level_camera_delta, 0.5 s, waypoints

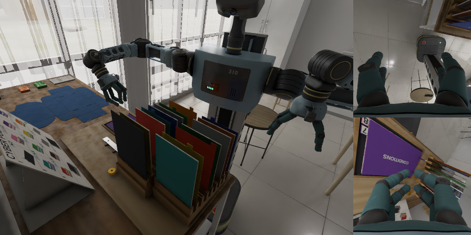R -242 416 759, 56 76 -32, 77 -62 -14, 7, tips 19 -12 131, 19 12 131, -19 11 131, -19 -12 131. L 382 342 446, 0 100 0, -85 0 53, 112, tips 19 66 131, 19 -66 131, -19 -66 131, -19 66 131. Base. Camera 576, 3 55 84, 100 -5 0

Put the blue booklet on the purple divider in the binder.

R572403413497447544500t500500500i500500500r500500500 L500500500500500500500 B500500500
